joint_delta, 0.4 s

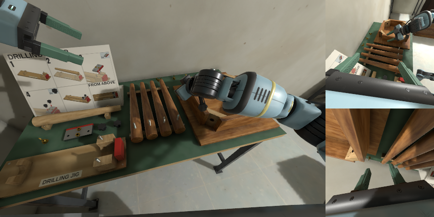R joints 106 36 -76 108 35 -71 34, 646 -110 131, 75 17 -64, -49 80 -35, 52. L joints 99 38 -18 100 90 -96 153, 566 214 349, 37 -70 -61, -93 -31 -20, 110. Torso joints 312. Base. Camera 222 -3 470, 66 -3 -75, -5 -100 0

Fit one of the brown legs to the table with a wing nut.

R516296553180651411560500 L513490491484500494500500
